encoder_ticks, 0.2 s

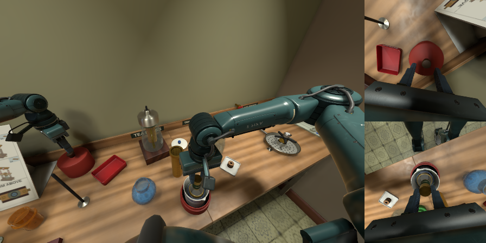R joints 96 38 -98 131 -90 83 -93, 316 -107 945, 1 0 -100, -8 100 0, 28. L joints 101 49 -112 66 102 -80 -26, 554 398 939, 0 0 -100, 65 76 0, 46. Torso joints 387. Base. Camera 115 -17 1331, 79 -16 -59, -19 -98 0
3141,2485,931,3533,1028,2998,990,28,3193,2610,771,2801,3212,1135,1754,46,387,0,0,2048

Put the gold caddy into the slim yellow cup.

3097,2482,895,3529,960,2972,996,24,3192,2611,771,2801,3211,1136,1754,46,387,0,0,2048
